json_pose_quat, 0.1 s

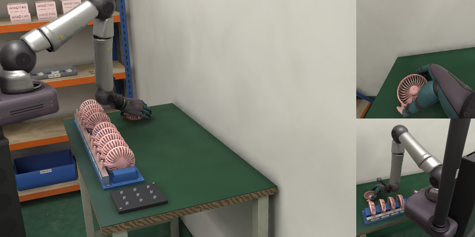R 566 116 811, 39 63 -67, 84 -54 -2, 96, tips 15 -12 123, 21 105 124, 4 106 125, -13 106 122, -28 104 102. Base. Camera -436 -1461 1408, 58 74 -32, 77 -63 -5
{"arm": {"position": [0.566, 0.116, 0.811], "rotation": [0.202, -0.803, -0.437, -0.351], "gripper": 0.096, "thumb": [0.015, -0.012, 0.123], "index": [0.021, 0.105, 0.124], "middle": [0.004, 0.106, 0.125], "ring": [-0.013, 0.106, 0.122], "little": [-0.028, 0.104, 0.102]}, "base": [0.000, 0.000, 0.000]}

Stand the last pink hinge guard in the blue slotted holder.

{"arm": {"gripper": 0.089, "thumb": [0.015, -0.002, 0.125], "index": [0.021, 0.100, 0.125], "middle": [0.004, 0.102, 0.125], "ring": [-0.013, 0.100, 0.122], "little": [-0.028, 0.100, 0.105]}}
